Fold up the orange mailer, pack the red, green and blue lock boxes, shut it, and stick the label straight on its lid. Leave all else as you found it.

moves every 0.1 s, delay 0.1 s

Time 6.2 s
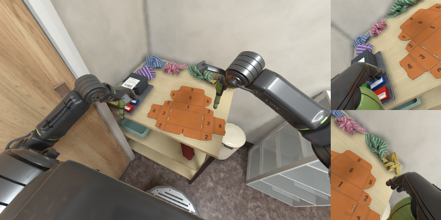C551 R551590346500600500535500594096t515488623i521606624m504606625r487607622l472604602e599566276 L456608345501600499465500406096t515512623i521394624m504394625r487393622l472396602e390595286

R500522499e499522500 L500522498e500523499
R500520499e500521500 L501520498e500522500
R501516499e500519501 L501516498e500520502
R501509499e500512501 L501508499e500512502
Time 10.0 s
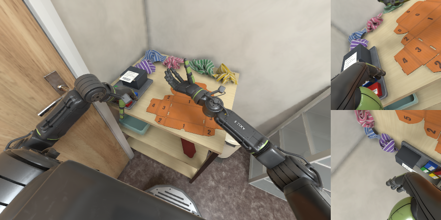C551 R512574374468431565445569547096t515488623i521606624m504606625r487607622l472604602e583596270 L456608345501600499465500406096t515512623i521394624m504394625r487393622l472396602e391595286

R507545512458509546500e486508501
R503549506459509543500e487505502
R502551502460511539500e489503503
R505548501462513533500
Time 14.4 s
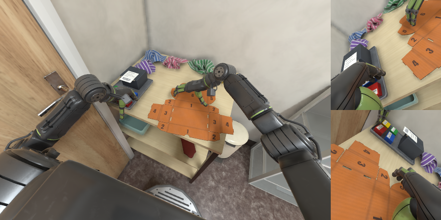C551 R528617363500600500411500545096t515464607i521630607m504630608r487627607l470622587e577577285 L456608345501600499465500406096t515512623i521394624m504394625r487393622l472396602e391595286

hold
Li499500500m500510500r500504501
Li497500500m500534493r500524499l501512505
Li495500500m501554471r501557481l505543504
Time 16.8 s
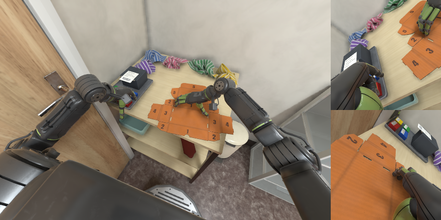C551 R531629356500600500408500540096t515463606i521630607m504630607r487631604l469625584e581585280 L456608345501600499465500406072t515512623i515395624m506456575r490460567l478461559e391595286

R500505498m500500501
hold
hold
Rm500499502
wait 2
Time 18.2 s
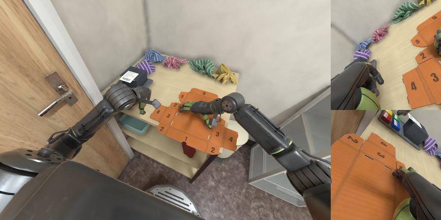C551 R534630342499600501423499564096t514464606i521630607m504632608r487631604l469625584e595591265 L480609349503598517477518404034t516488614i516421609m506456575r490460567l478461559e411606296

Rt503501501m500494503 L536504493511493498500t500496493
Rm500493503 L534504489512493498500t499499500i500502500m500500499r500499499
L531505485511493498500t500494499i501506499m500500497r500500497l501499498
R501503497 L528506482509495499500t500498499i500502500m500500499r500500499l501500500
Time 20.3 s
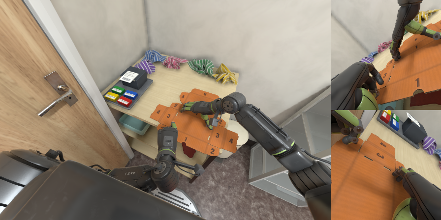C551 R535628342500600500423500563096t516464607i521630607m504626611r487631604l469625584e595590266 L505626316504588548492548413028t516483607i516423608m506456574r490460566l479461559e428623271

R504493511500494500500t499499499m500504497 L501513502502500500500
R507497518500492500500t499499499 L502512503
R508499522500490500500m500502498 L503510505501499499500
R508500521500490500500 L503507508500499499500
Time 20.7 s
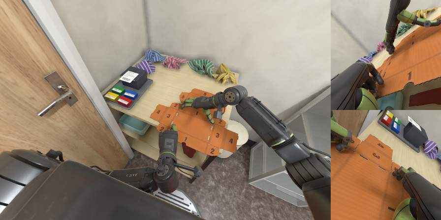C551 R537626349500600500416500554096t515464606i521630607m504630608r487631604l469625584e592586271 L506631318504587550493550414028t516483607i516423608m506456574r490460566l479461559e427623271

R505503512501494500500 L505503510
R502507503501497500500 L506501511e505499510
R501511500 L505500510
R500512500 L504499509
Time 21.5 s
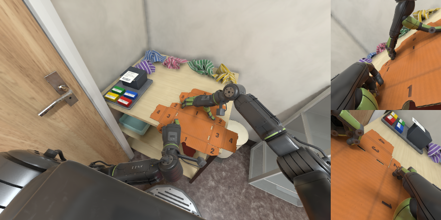C551 R539630353499600501412499548096t515463606i521630607m504631607r487631604l469625584e589587274 L509628324504587549493549413029t516483607i516423608m506456574r490460566l479461559e431623276

L502473504497500500500
Rt500501501 L503468506496500500500
L505465510496500500500e530502508
R500506498m500499502 L507464513496500501500e536500509
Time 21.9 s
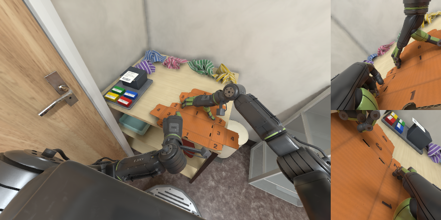C551 R539630353499600501412499548096t515463605i521630607m504631607r487631604l469625584e589587274 L510615327504589545492545411029t516484607i516423608m506456574r490460566l479461559e440623279

Rm500499503 L508466517496500501500t501499499
Rm500498503 L509469520497500500500
Rt501501502 L509474520
L508480517
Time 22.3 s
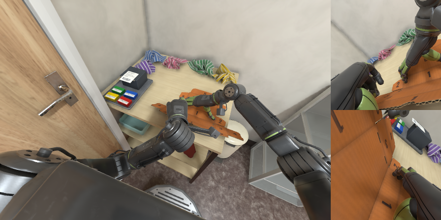C551 R539630353499600501412498548096t515463606i521630607m504631608r487631604l469625584e589587274 L514602335504591540492541409028t516483607i516423608m506456574r490460566l479461559e454620287

L505487511
L501496503
Rm499497502 L495509491
L490520481
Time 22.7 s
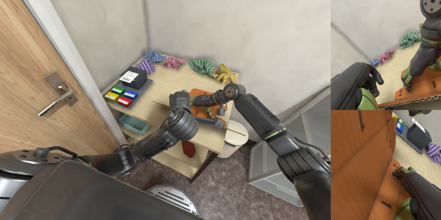C551 R539630353499600501412499548096t516463606i521630607m505631608r487631604l469625584e589586274 L515601336503591541492541409028t516483607i516423608m506456574r490460566l479461559e456620287

Rt499502501 L489528478
Rm499497503 L489531480e471509479
L491530484499500500500e474506483
R500505498m499496503 L494527490498500500500e479503486
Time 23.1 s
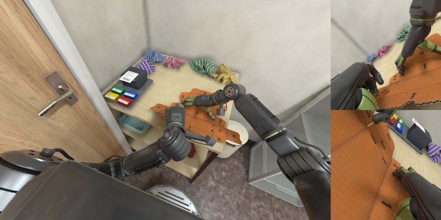C551 R539630353499600501412498548096t515463606i521630607m504631608r487631604l469625584e589587274 L510613328504591540492541409028t516483606i516423608m506456574r490460566l479461559e444624278

R500500498 L494522497498504500500
R500492498t500505505i500495505m500492506r500495505l502495506 L494517502499507500500
R503484496m501493505 L495509502
R506477492t500507506i500490508m501490507r500490508l502491509 L498501500500502500500
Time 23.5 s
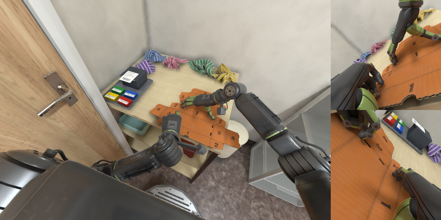C551 R539627351500600500412500548096t515467610i521626610m504625613r487627608l471621589e590585273 L509621327506592539486539409028t516483606i516423608m506456574r490460566l479461559e435623275

R508473482t500510508i500487510m500488509r500488509l501489510
R508471474i500487509m500489508r500488509l501490508 L500499499
R504477466t501507504i500493504m500495503r500495503l500495504e524495482
R497485461t501505502i500489505m500491504r500491505l500493505
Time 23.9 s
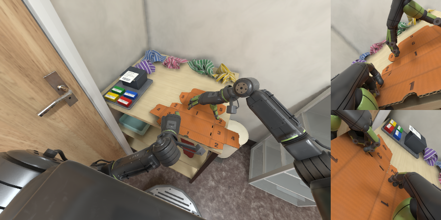C551 R542616341500600501412500548096t515478618i521612620m504613622r487614618l472609599e599583267 L508621327506592538485539409028t516483606i516423608m506456574r490460566l479461559e434623276

R489494460t500505502i500495503m500490503r500489504l500495503
R485501463t500507504m500496503l500494504
R486507471t500508504i500496502m500497501r500497501
R490509480t500510504i500495502m500496501r500497500l500498501
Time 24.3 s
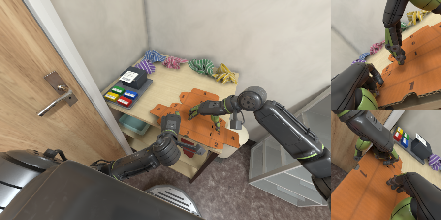C551 R537616326500600500413500548096t515485622i521607624m504606625r488604621l472602604e604585259 L508621327506592538485539409028t516483606i516423608m506456574r490460566l479461559e434623276

R494510489t500505502m500495500r500497500
R497511495i500496501
R498511498t500502500l500501499
R499512498t500506501i500499500m500499500l499500500
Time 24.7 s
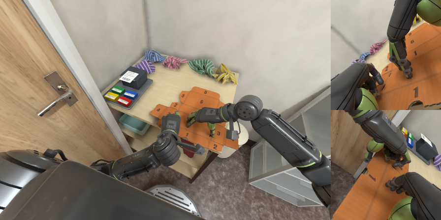C551 R535620323500600500412500548096t515491624i521602625m504601625r488601621l472601604e604588257 L508621327506592538485539409028t516483607i516423608m506456574r490460566l479461559e434623276

R500514498t500503500i500499500l500499501
R500516499t500502501i500498500l501498501 Lt499500500
R500519499m500500501l501500500
R501521499l500501500 L500497499t499498498
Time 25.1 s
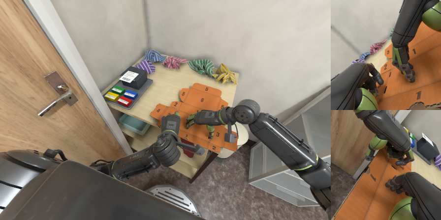C551 R535625323498600501412498548094t516491624i521601625m504600624r488601621l473599605e604590256 L508622328506592539485539409030t516485609i516423608m506456574r490460566l479461559e434623276

R501517498t499503501 L498503497499500500500
R502512498 L496511494497500500500t500497497
R503504498t499504501 L496514494496499501500
R504497500m500501502 L497513496495499501500t500499498
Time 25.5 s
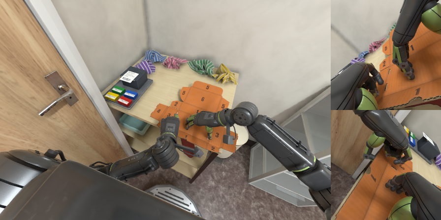C551 R535625323499600501413498548093t515493625i521600625m504602625r488601621l472599605e604590256 L507626326506593537486537408027t516482606i516423608m506456574r490460566l479461559e432623274

R510493506t499503500 L498507498
R517492513t499501499 L499502499
R519497513t500498499 Lt500502500
R516502511m500499499 Lt500502501
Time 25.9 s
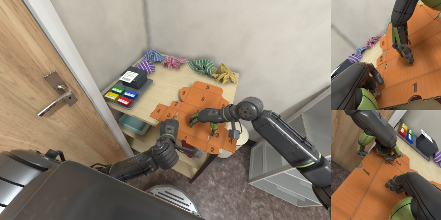C551 R541623327500600500412500548090t515495624i521600625m504601626r488601621l472599605e605588256 L507628325505594534486534407027t516481606i516423608m506456574r490460566l479461559e431624272

R509502506
R503500502t500499500
hold
R499499499
hold
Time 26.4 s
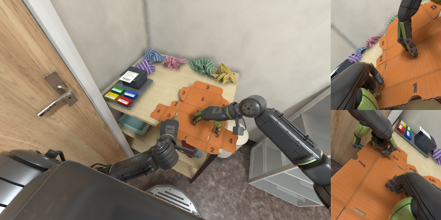C551 R544624329500600500412500548092t515493624i521600625m504600625r488601621l472599605e605588256 L507628325505594534486534407028t516483607i516423608m506456574r490460566l479461559e431624272

hold
R498499499 L499499499
L499498498
hold
R499499500 L499499499
hold
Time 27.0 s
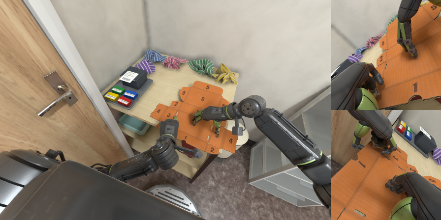C551 R543624329500600500412500548092t515493624i521600625m504600625r488601621l472599605e605588257 L507627324505594534486534407028t516483607i516423608m506456574r490460566l479461559e431624272

hold
R500508499
R500516499
R500515498m500501501
R501515497
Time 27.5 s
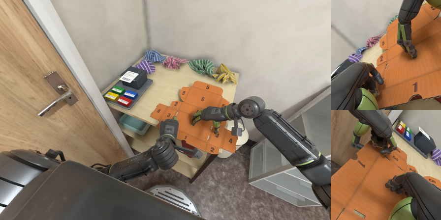C551 R543625330499600502413498548093t514492624i521600625m504599624r488601621l472599605e604589257 L507627325505594534486534407028t516483607i516423608m506456574r490460566l479461559e431624273

Rm500503502
Rt501502501m500504502
hold
Rt501503501m500505502
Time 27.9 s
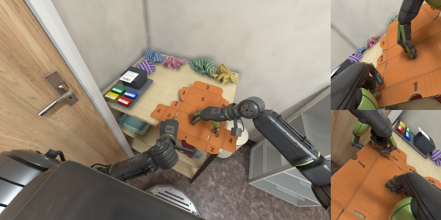C551 R543625330499600502413498548092t514492624i521600625m504598624r488601621l472599605e605589257 L507627325505594534486534407028t516483607i516423608m506456574r490460566l479461559e431624273

Rt502502501 L501500502
Rt502502501m500506502 L501500503
hold
hold
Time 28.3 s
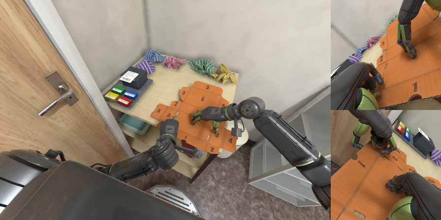C551 R543625330498600503413497548092t515493624i521600625m504599625r488601621l472599605e605589257 L507627325505594534486534407028t516483607i516423608m506456574r490460566l479461559e432624273

Rt502502500m499507501
hold
hold
Le504503487
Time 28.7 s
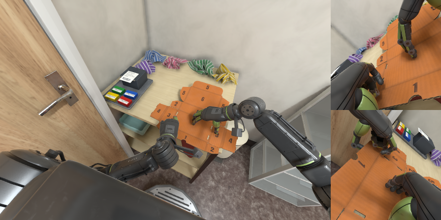C551 R543625330498600503413497548092t515492624i521600625m504599625r488601621l472599605e605589257 L507627325505594534486534407028t516483607i516423608m506456574r490460566l479461559e432624273

Rt502503501m499508501 L500501501e508505477
Le506504482
hold
Rm499508500
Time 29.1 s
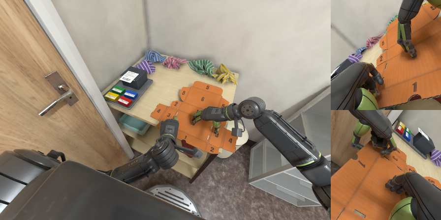C551 R543625330498600503412497548092t515493624i521600625m504600626r488601621l472599605e605589257 L507628325505594534486534407028t516483607i516423608m506456574r490460566l479461559e434625267

hold
hold
Rm499509500 L502498504500503500500
Rt503503501 L504495506500506500500
L504491507
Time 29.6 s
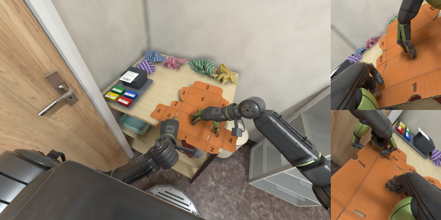C551 R543625330499600502412498548092t515493624i521600625m504600625r488601621l472599605e605589257 L508627326506594534483535408029t516483607i516423608m506456574r490460566l479461559e433625268

L504487508502501499500
Rt503502501m499509500 L504485509505500498500
L505485510508500498500
L506485512509500498500t501498499
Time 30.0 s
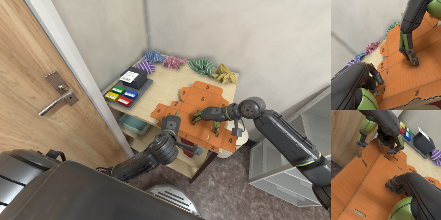C551 R543625330499600502413498548091t515494625i521600625m504600625r488601621l472599605e605589257 L509622329508592539481539410030t515485608i516423608m506456574r490460566l479461559e435625271

Rm500510500 L507487513509500498500
L507490514508500498500t502497498
L508493515507500499500
Rt503501500 L508496517504500499500
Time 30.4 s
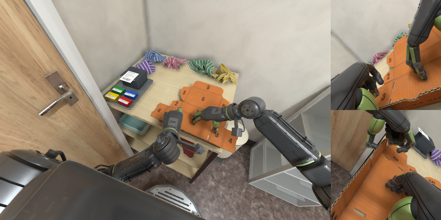C551 R543625330499600502413498549092t515494625i521600625m503603625r488601621l472599605e605589257 L512617334510586550482551416029t515484607i516423608m506456574r490460566l479461559e436624273

L509498517
Rt501503501i500498501m501499501 L508501515t502498498
Rt500509502i500495501m501495501 L508503515e505498510
R501515497t500515503i500492502m502493501 L506505513e503498509
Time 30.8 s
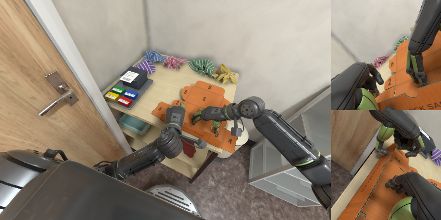C551 R543625330499600502413498549094t515493625i521599626m502606625r488601621l472599605e605589257 L515617339511585552482553417027t516482606i516423608m506456574r490460566l479461559e438624277

Rt500517502i500492501m502492501 L505507511
L503505508
Rt500518502i500493501 L501502504t500501500
Rt501516502i500494501 L498497497
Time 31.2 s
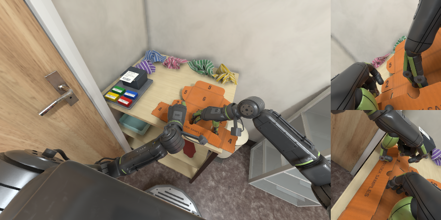C551 R543625330499600502413499549092t515494625i521597626m503605624r488601621l472599605e605589257 L517619342511585552482553417027t517482606i516423608m506456574r490460566l479461559e439623278

Rt501512502i500496501 L495494491
Rt500509502i500498501m501495501 L493495486t500501500
R501514497t500506501i500499500 L492497484
R501511497t500505501i500501500m501496501 L492500484t500502500
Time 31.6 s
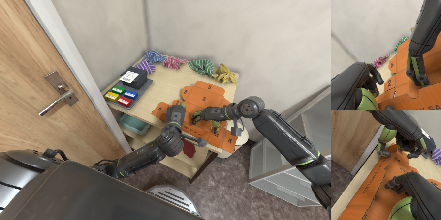C551 R543625330499600502413499549092t515494625i521597626m503604624r488601621l472599605e604589257 L514616337511585552482553417027t516482606i516423608m506456574r490460566l479461559e437624275

R502507498i501500500 L493503485
R504506503 L493506485
R507506509499500499500t500504501 L493506487e487499492
R510506516499501499500i499500500 L494504491498504501500
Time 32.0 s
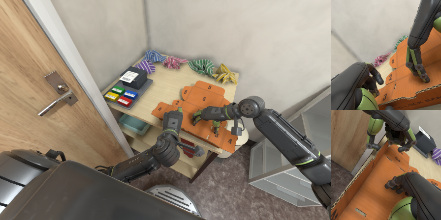C551 R544625331499600501412499548092t517494625i522598626m505605624r488601621l472599605e604588258 L511618330511585552483553417028t517483607i516423608m506456574r490460566l479461559e432624269

R513506521499502499500t498503501 L495502496496508503500t499500500
R513506523 L495500498494512504500
R514506523499502499500t498505501i500499500 L494499497493515505500
R512506520t498509501i500497500m499495501 L493499497493516505500
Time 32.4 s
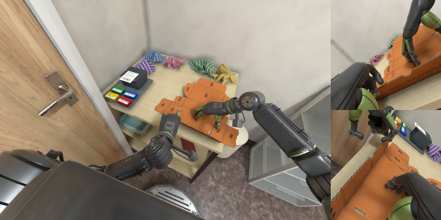C551 R548625338499600500413499550092t517494625i521598626m506604624r488601621l472599605e602587262 L509619328513588546471548417028t516483607i516423608m506456574r490460566l479461559e427623272

R510507515t498512502i500496501m499494501 L493499497493516505500
R506509508 L494500496492516505500
R503511502t498507501i500499500m499497501 L494500496493515505500
R502512500t497503500i499501500 L496499498495509503500
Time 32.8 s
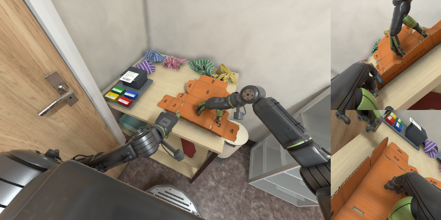C551 R551625345499600500414499551086t518497626i521596627m505602625r488601621l472599605e600586266 L505619326515594531445535424028t516483607i516423608m506456574r490460566l479461559e415615282

Rt497502500i499502500m499499501 L500499500498503501500
Rt497501500
Rt497500500i500503499 L501501501
hold
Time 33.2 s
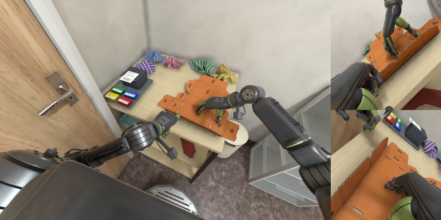C551 R551625345499600501414499551088t518496625i521597627m505601625r488601621l472599605e600586266 L505619325515595528441532426028t516483607i516423608m506456574r490460566l479461559e414615284

Rt497499500m499501501 Le505507490
L501500501e513514478
Ri500501500 Le518516472
Le519514471
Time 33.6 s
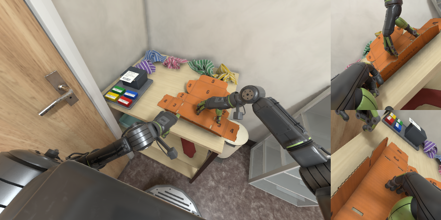C551 R551625345499600501414498551090t518495625i521599626m506600625r488601621l472599605e600586266 L505619325515595528441532426028t516483607i516423608m506456574r490460566l479461559e419619276

Le519512473
Rt497502500i500499500m498501501 L501501501
Rm498500501
Rt497503500i500499500
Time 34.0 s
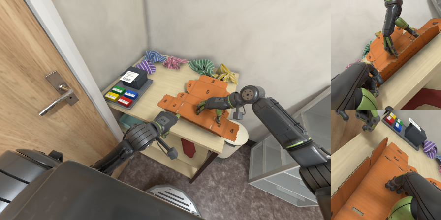C551 R551625345499600501414499551090t518495625i521599626m506601625r488601621l472599605e600586266 L505619325515595528441532426028t516483607i516423608m506456574r490460566l479461559e423622269

Rt497502500
Rt497501500
Ri500501500 L500500501499502501500
Rt497500500 L497500499496508503500
